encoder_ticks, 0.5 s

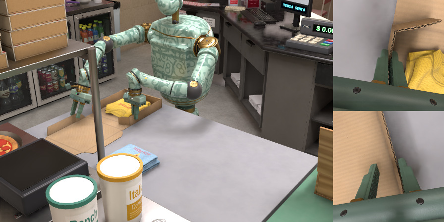R joints 101 6 -117 47 106 -58 58, 725 -99 898, 46 3 -89, 7 -100 0, 34. L joints 72 26 -66 95 107 -126 110, 516 124 887, 7 2 -100, 9 -100 -1, 4. Torso joints 291. Base. Camera 1730 1556 1810, -64 -64 -43, -70 71 -1
3192,2120,717,2583,3254,1387,2712,34,2862,2348,1299,3133,3263,609,3301,4,291,0,0,2048

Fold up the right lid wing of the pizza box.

3193,2123,714,2585,3249,1385,2712,34,2861,2348,1301,3134,3262,610,3295,5,291,0,0,2048
